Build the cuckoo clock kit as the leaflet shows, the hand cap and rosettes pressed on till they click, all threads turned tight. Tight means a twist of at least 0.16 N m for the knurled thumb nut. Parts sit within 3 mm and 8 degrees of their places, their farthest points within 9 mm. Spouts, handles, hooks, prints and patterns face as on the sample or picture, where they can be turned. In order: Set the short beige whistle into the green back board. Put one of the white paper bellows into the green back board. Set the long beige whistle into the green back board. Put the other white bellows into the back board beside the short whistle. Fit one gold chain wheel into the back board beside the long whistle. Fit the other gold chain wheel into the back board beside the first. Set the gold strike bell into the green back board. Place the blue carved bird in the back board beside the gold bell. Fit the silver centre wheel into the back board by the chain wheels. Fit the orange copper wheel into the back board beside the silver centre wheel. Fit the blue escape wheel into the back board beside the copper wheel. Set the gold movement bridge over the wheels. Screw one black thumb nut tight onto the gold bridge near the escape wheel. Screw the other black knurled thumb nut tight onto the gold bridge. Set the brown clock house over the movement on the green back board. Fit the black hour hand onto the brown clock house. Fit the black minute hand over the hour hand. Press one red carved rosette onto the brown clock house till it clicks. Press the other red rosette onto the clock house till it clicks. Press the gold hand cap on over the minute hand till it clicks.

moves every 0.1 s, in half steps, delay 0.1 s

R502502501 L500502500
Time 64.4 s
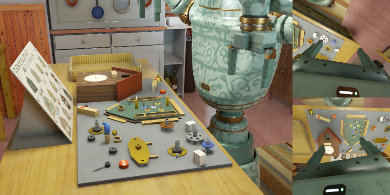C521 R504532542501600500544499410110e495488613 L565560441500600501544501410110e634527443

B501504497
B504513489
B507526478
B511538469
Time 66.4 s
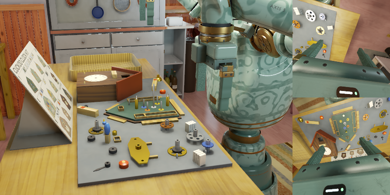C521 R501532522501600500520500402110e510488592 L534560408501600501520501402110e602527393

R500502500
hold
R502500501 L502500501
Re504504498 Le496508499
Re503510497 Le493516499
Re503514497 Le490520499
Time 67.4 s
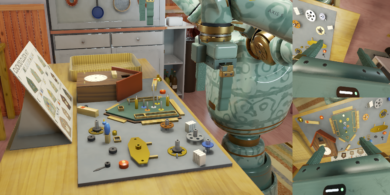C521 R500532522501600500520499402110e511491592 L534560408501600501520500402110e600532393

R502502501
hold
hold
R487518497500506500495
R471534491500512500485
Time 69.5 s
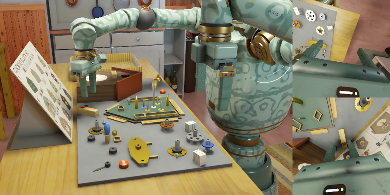C521 R448595506501600500452501413038e499536557 L534560408501600501520500402110e600532393

R498526499499500502500
R500518500
R500510500
hold
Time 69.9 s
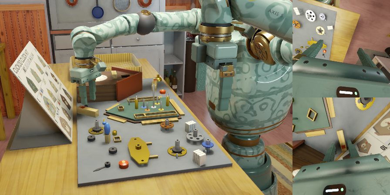C521 R448599506501600500451500413038e499538557 L534560408501600501520500402110e600532393

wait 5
R502502501
hold
R502502501
hold
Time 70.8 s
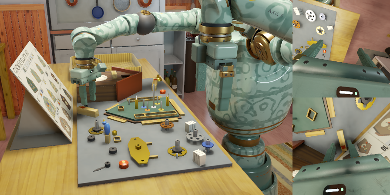C521 R448599506501600500452500413038e498538557 L534560408501600501520500402110e600532393

hold
R496516502
R490530502500502500500
R493538502
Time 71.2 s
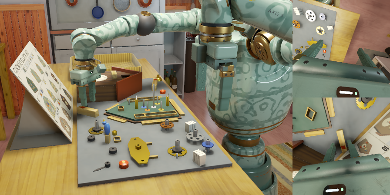C521 R447601507501600500451500413038e499539557 L535560408501600501520500402110e600532393

R496534502
R500526500
R500518500
R500510500
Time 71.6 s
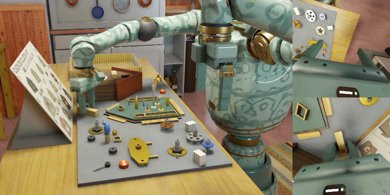C521 R446607507501600500451500413038e500544554 L534560408501600501520500402110e600532393

hold
R502502501
R502502501500500500462
hold
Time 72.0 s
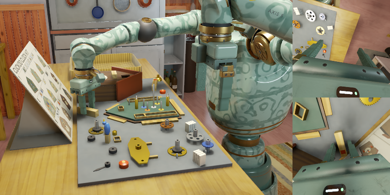C521 R446608507501600500451500413036e500545554 L534560408501600501520500402110e600532393

hold
hold
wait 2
R500478500
R502452501500498500500
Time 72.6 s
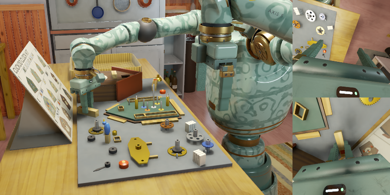C521 R446608507501600500451500413019e500544554 L534560408501600501520500402110e600532393

R515426507500494500500
R534420516500488500500
R558440528500480500500
R577470536498474499500
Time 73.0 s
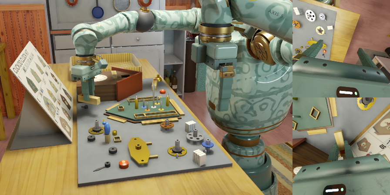C521 R449594508500600500455500411019e497534562 L534560408501600501520501402110e600532393

R592488544498468499500
R600496546500464497500
R605498547500464497500
R603498548501464498500
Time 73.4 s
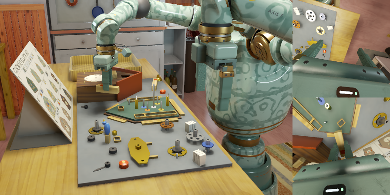C521 R470590518500600499479499402019e494523587 L534560408501600501520501402110e600532393

R602498547501464498500
R605500547500464497500e506494558
R599510544500466497500
R590526542501468498500
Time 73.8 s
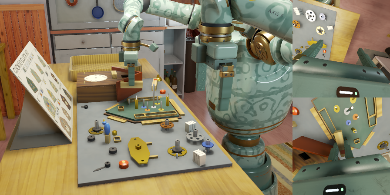C521 R491589527500600499505499400019e495522599 L535560408501600501520501402110e600532393

R566540530501476498500
R537548515500488497500
R512542505
R503530503500498500500
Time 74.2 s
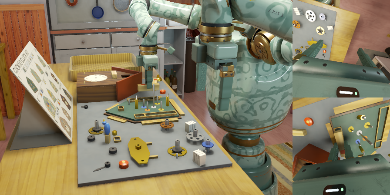C521 R503597533501600499519499402019e495526602 L535560408501600501520501402110e600532393

R502516501
hold
hold
hold
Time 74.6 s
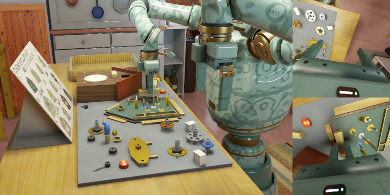C521 R503600533501600500520499402019e494527602 L534560408501600501520500402110e600532393

hold
R497508500
R494512500502502501500
R494516500
R496518502
R499518502
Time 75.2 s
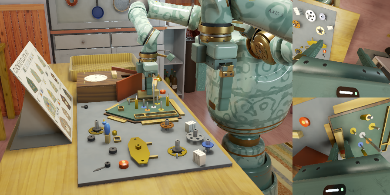C521 R502603533500600500519500402019e494528601 L534560408501600501520500402110e600532393

R502516501
R503516500
R503522500
R503528500
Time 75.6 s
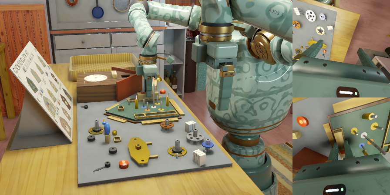C521 R502604533499600500519501402019e494529601 L535559408501600501520500402110e600532393

R501528498
R503530500
R503534500
R502536501
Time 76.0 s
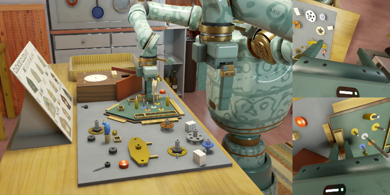C521 R502606533499600500519500402019e494530601 L535559408501600501520500402110e600532393

R502536501500500497500
hold
hold
R502520501
R502508501
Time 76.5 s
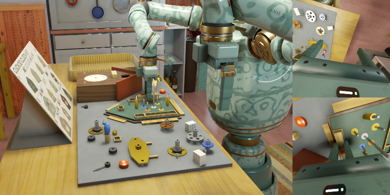C521 R502606533499600500519500402019e494530601 L535560408501600501520500402110e600532393

R503506500
R503504500500500497511
hold
R500504500
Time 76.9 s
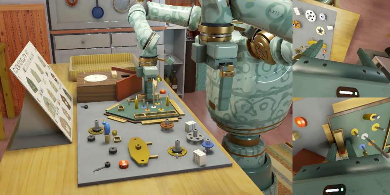C521 R502606533500600500519500402030e494530601 L535560408501600501520500402110e600532393

hold
R502498501
R502482501
R500462500
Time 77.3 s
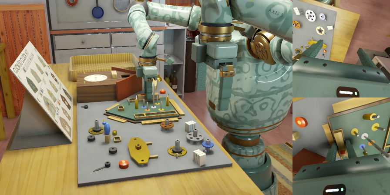C521 R502604533501600500519500402030e494529601 L534560408501600501520500402110e600532393

R500438500
R500418500502500501500
R500410500
R500414500
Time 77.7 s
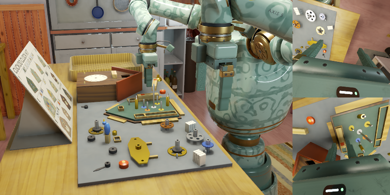C521 R502588533500600500519500402030e497519603 L535560408501600501520500402110e600532393

R500432503
R500454503
R500478500
hold
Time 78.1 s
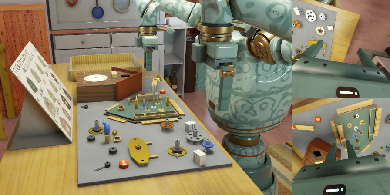C521 R502576533500600500519500402030e499513604 L535560408501600501520500402110e600532393

hold
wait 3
R500504500
hold
hold
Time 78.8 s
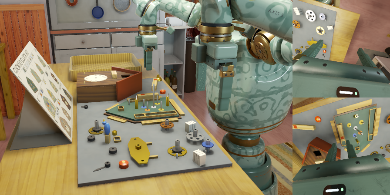C521 R502577533500600500519500402030e499513604 L535560408501600501520500402110e600532393

hold
R502504501 L500504500
hold
R500504500e501494498 Le503490500
Re503488497 Le504482501
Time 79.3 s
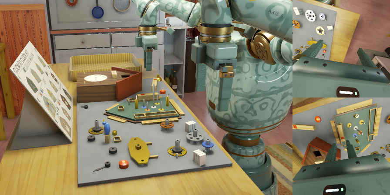C521 R501577533500600500519500402030e499513604 L534560408501600501520500402110e600531393

Re503484497 L502502501e507476501
Re503484497 Le509474502
Re505482497 Le509470502
R502504501e504482495 L500504500e509468502
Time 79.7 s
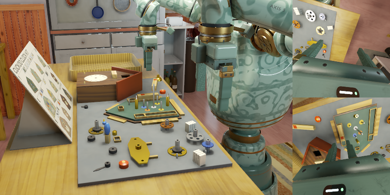C521 R501577533500600500519500402030e500510603 L534560408501600501520501402110e602526393

Re505480497 Le509466502
Re504480495 Le509466502
Re504484495 Le507470501
R503502500e504484495 Le506470500
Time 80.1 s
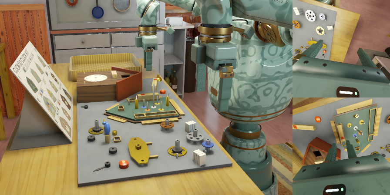C521 R502577533500600501519500402030e500506602 L534560408501600501520501402110e604519394

Re504480495 Le506464502
Re504480495 Le506462502
Re504482495 L500500500e504466501
R500500500e503484497 L500500500e503468500
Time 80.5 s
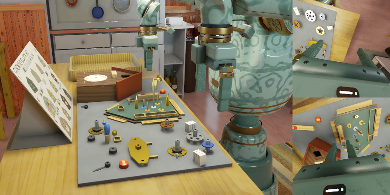C521 R502577533500600500519500402030e501502601 L534560408501600501520501402110e605511394

Re505482497 Le504466501
L503500500
Re501492498 Le502488501
hold
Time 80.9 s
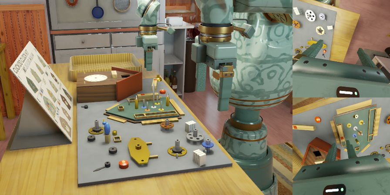C521 R502577533500600501519500402030e502500601 L535560408501600501520501402110e605507394

hold
hold
R500500503500502500500 L500502503500502500494
R498500512500512500500 L501512508500512500500
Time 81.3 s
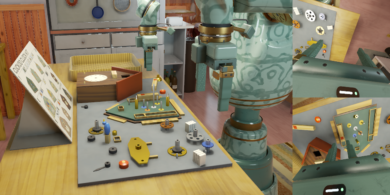C521 R502577533500600500518500402030e502500601 L534560408501600501519501402104e605506394

R495498525500524500500 L500522513500524500492
R493498536500532500500 L501530517500532500500e497510497
R493498539500536500500 L500532521500536500492
R492500540500538500500 L500534521500538500500
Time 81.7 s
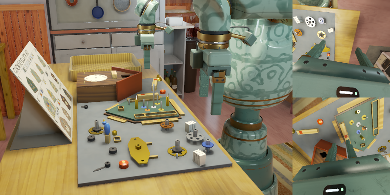C521 R500577538500600500500500400030e502500605 L535565411501600501501501400088e605507394

R490498539500538500500 L499534520499538502491
R492498540500536500500 L502536520499538502500
R492498540500536500500 L500534521500538500492
R492500540500538500500 L500534521500538500500
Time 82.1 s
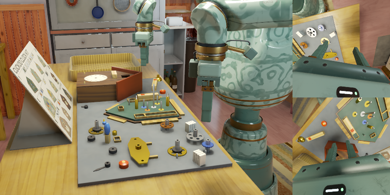C521 R498576548500600500470500405030e505501616 L534573416501600500469500405071e602508394

R492500540500538500500 L499536520500536500492
R492498540500538500500 L499536520500536500500
R490498539500538500500 L500534521500538500492
R490498539500538500500 L500534521502538501500
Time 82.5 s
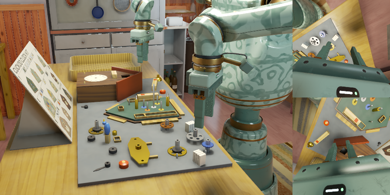C521 R496575556500600500444500417030e509502625 L534580420501600500444500417055e599508394

R492500540500538500500 L500534521502538501491
R493500539500538500500 L502536520500538500500
R492498540500536500500 L502536520500538500493
R490498539500536500500 L499542520500536500500
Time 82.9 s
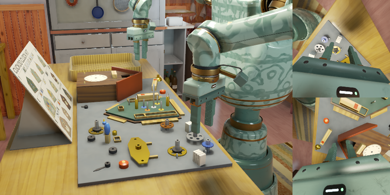C521 R495575565500600499423500436030e513503632 L534587425501600500423501436039e595508394

R490498539502538501500 L499546517500532500500
R492500540502538501500 L501544511500520500500
R492498540500536500500 L502538504500510503500e502532501
R494498535500532500500 L502528501e508536499
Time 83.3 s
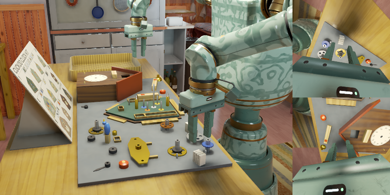C521 R493574573500600499409500459030e518504639 L534596427500600500414501450039e591511394

R495500527500526500500 L501520498500500500500
R497502516500516500500 L500510500
L500506500
hold
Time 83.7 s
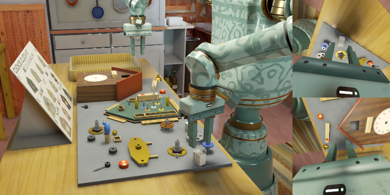C521 R492574577500600499404500472030e520504642 L534599427501600500414501450039e591514395

hold
hold
hold
L500518500500498500500
L500536500
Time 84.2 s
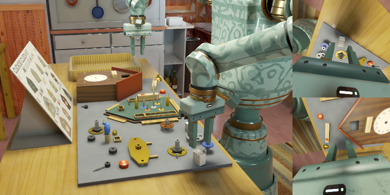C521 R492574577500600499404500471030e520504642 L534599427500600500414501449039e591514395

L500544500500498500500
L500542500
L500532500
L503520500
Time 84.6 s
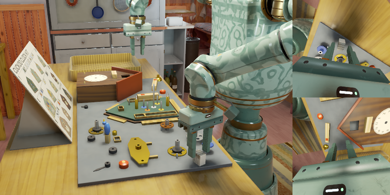C521 R492574577500600499404500471030e520504642 L534608427501600500414501448039e588517395

L500512500
hold
hold
L502502501500500500478
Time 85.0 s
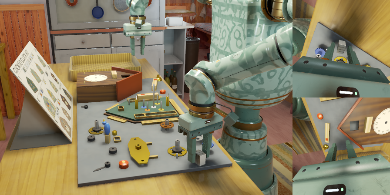C521 R492574577500600499404500471030e520504642 L534609427501600500414501448039e587517395

hold
hold
hold
hold
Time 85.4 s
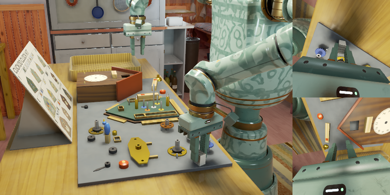C521 R492574577500600499404500471030e520504642 L534609427501600500414501448019e587517395

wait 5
L503480500
L500454503500498500500
L489436519500490500500
L476434540500480500500
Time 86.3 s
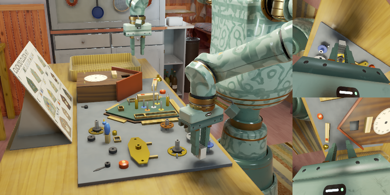C521 R492574577500600499404500471030e520504642 L534601429500600500416500446019e589515395

L465454560500470500500
L457478569500464500500
L458494572500462500500
L456496573502462501500
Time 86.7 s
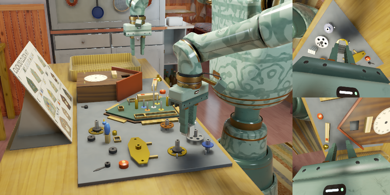C521 R492574577500600499404500471030e520504642 L525594442501600500432500427019e576512398

L456496573502462501500
L456494573502462501500
L458496574500462500500
L456496573500462500500
